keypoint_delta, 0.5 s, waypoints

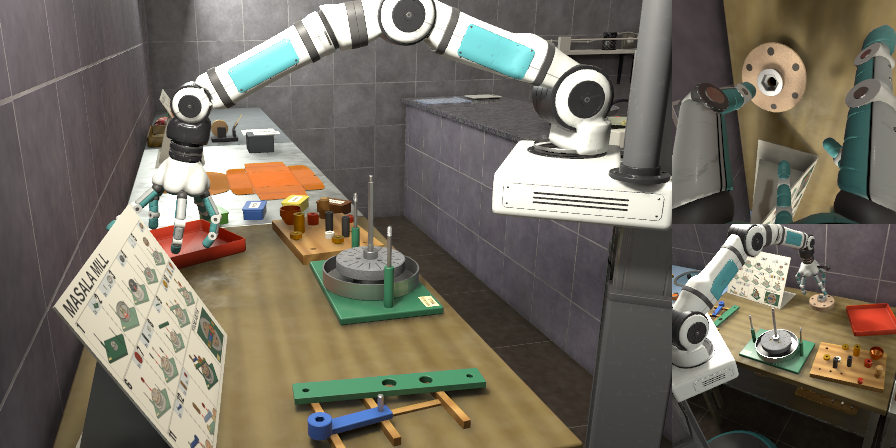R -312 376 1149, -21 98 0, 77 17 -61, 109, tips 0 -63 147, 110 -36 132, 37 51 147, -37 50 147, -113 -36 129. Base. Camera 1375, 0 30 95, 100 1 0

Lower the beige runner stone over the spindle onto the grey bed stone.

R464567513488495501495503498t500500500i502499498m500500500r500500500l500500500
